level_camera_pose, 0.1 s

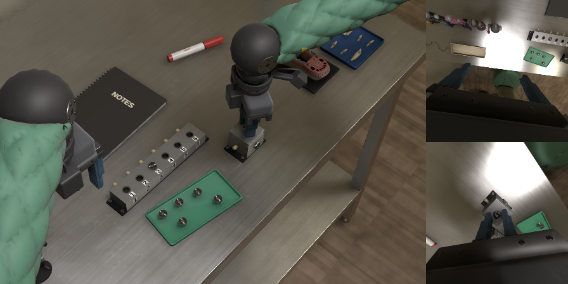R 106 1080 848, 0 100 -1, 27 -1 -96, 22. L -178 841 515, 0 100 0, 72 0 70, 110. Camera 1147, 3 80 60, 100 -4 0
R527770462500600499527499404022 L455710379500600500572500570110

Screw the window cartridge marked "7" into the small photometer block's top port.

R527770462500600500568500427022
